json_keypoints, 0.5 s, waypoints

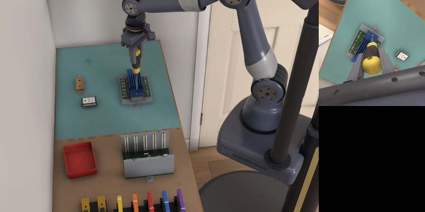R 519 127 220, 1 0 -100, 2 100 0, 31. Base. Camera -256 1214 1245, 38 -61 -69, -85 -53 0
{"arm": {"points": [518.4, 126.5, 340.3, 518.4, 101.5, 220.2, 519.6, 152.4, 220.4]}, "base": [0.0, 0.0, 0.000]}

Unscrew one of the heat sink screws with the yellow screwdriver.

{"arm": {"points": [520.6, 129.1, 340.9, 511.6, 126.7, 220.9, 530.2, 133.9, 221.0]}}
